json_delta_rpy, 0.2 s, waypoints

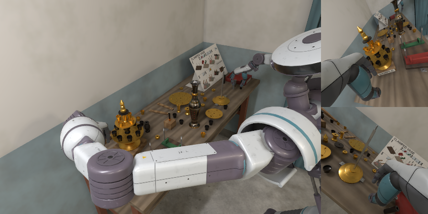R 748 -624 113, 6 0 -100, 93 35 6, 36, tips 21 30 154, 30 86 155, 5 86 155. L 744 499 203, 0 0 -100, -64 76 0, 43, tips 21 -26 153, 30 -89 155, 5 -90 155. Base. Camera -140 766 983, 67 -49 -56, -62 -78 -7

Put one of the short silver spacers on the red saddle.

{"right": {"position": {"x": 34.7, "y": -44.4, "z": 0.0}, "rotation": {"roll": 0.4, "pitch": -0.3, "yaw": -4.0}, "grip": 0.31, "thumb": {"thumb_x": -0.7, "thumb_y": -0.8, "thumb_z": -0.1}, "middle": {"middle_x": 0.0, "middle_y": 0.1, "middle_z": 0.0}}, "left": {"position": {"x": -0.1, "y": 0.3, "z": -0.4}, "rotation": {"roll": -0.1, "pitch": 0.0, "yaw": 0.0}, "thumb": {"thumb_x": 0.1, "thumb_y": 0.4, "thumb_z": 0.0}, "index": {"index_x": 0.0, "index_y": 0.1, "index_z": 0.0}, "middle": {"middle_x": 0.0, "middle_y": 0.1, "middle_z": 0.0}}, "base": {"forward": -0.1, "left": 0.0, "turn_left": 0.0}}
